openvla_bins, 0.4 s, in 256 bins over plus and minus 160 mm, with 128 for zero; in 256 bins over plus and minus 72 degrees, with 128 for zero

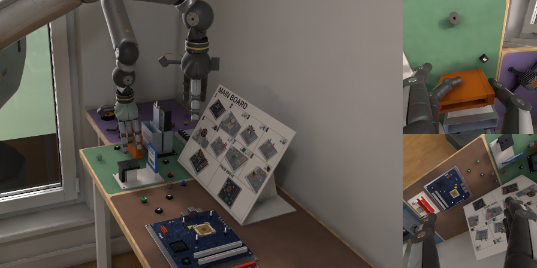R -17 -73 1321, -4 91 42, -2 -42 91, 126, tips 0 -75 145, 23 74 147, 0 74 147, -23 74 147. L -258 11 1767, -3 86 52, -32 -50 81, 47, tips 0 43 145, 23 -77 145, 0 -22 145, -23 -93 137. Base. Camera 818, 4 -91 -42

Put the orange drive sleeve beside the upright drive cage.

128 128 128 128 128 128 255 128 128 128 128 128 128 128 128 128 128 128 128 128 132 129 128 128 128 201 128 157 129 128 111 118 128 93 130 128 120 122 128 128 128
